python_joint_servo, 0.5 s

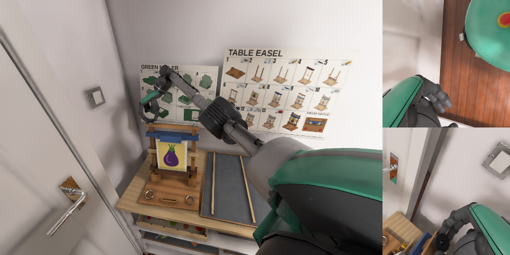R joints 84 21 -42 32 80 -92 -46, 629 -215 1160, -18 7 -98, 55 83 -4, 23, tips 15 27 124, 24 66 125, 6 64 125, -10 40 64, -21 39 57. L joints -12 9 5 32 -2 -25 -4, 4 360 482, -68 16 -72, -73 -9 67, 25, tips 15 -27 124, 21 -67 126, 4 -66 125, -12 -68 122, -27 -70 109. Torso joints 371. Base. Head -36 31. Camera 83 -53 1451, 68 -50 -53, -59 -81 1
right.servo_j([1.468, 0.370, -0.726, 0.556, 1.389, -1.598, -0.803])
right.gripper.move(0.023)
right.move_thumb(0.015, 0.027, 0.124)
right.move_index(0.024, 0.066, 0.125)
right.move_middle(0.006, 0.064, 0.125)
right.move_ring(-0.010, 0.040, 0.064)
right.move_little(-0.021, 0.039, 0.057)
left.servo_j([-0.207, 0.164, 0.095, 0.564, -0.029, -0.437, -0.072])
left.gripper.move(0.025)
left.move_thumb(0.015, -0.027, 0.124)
left.move_index(0.021, -0.067, 0.126)
left.move_middle(0.004, -0.066, 0.125)
left.move_ring(-0.012, -0.068, 0.122)
left.move_little(-0.027, -0.070, 0.109)
torso.move(0.371)
base.move(0.000, 0.000, 0.000)
head.move(-0.627, 0.542)

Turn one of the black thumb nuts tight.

right.servo_j([1.362, 0.529, -0.822, 0.999, 1.226, -1.481, -0.030])
right.gripper.move(0.008)
right.move_thumb(0.016, 0.040, 0.121)
right.move_index(0.023, 0.059, 0.124)
right.move_middle(0.006, 0.059, 0.123)
right.move_ring(-0.010, 0.040, 0.059)
right.move_little(-0.021, 0.039, 0.054)
left.servo_j([-0.211, 0.165, 0.095, 0.573, -0.025, -0.441, -0.075])
left.move_thumb(0.015, -0.026, 0.124)
left.move_index(0.021, -0.067, 0.125)
head.move(-0.625, 0.542)
